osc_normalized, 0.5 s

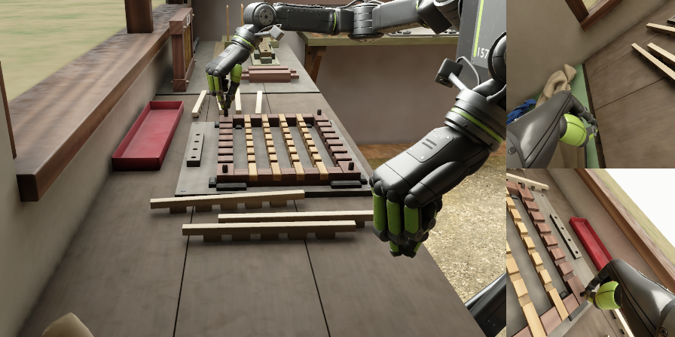R 511 -424 57, 1 -1 -100, 94 34 0, 0, tips 14 44 124, 16 54 126, 6 43 67, -10 41 60, -21 41 54. L 443 357 85, -1 -1 -100, -100 -1 1, 0, tips 14 -38 123, 19 -49 125, 6 -44 68, -10 -41 60, -21 -40 55. Base. Camera 706 836 378, -19 -91 -36, -98 20 -1

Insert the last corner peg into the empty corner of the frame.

[-0.002, 0.007, -0.074, 0.000, 0.000, 0.000, 1.00, 0.000, 0.000, 0.000, 0.000, 0.000, 0.000, 0.000, 0.006, 0.001, 0.000, 0.000, 0.000, 0.000, 0.000, 0.000, -0.002, 0.000, 0.001, 0.000, 0.000, 0.000, 1.00, 0.000, 0.000, 0.000, 0.000, 0.000, 0.000, 0.000, 0.000, 0.000, 0.000, 0.000, 0.000, 0.000, 0.000, 0.000, 0.000, 0.000, 0.000]
